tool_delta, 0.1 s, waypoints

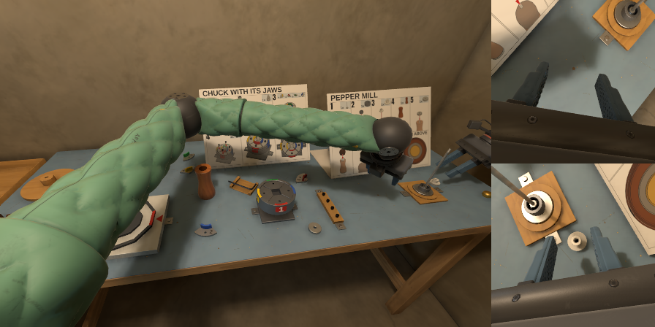R 674 440 564, -58 81 6, 12 1 99, 44. L 413 410 495, 44 83 34, 62 0 -78, 61. Base. Head 12 36. Camera 1355, 0 59 81, 100 1 0

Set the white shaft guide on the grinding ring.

R499499506500505500500 L469464470500498500500 B500500500
